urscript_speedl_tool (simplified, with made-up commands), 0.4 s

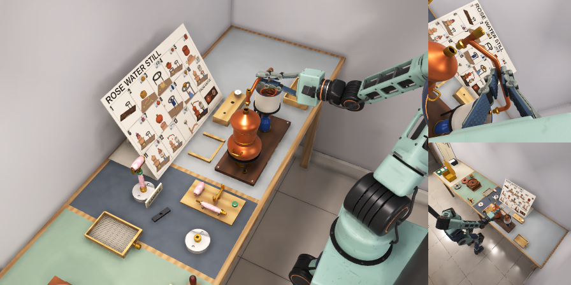R 140 844 1046, -88 12 45, 1 -96 29, 9. Base. Camera 1167, -1 74 68, 100 1 0

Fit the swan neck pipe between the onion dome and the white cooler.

speedl(in_tool([0.000, -0.004, 0.001, 0.01, 0.00, -0.01]), a=5)
rq_move(254)
set_base([0.000, 0.000, 0.000])
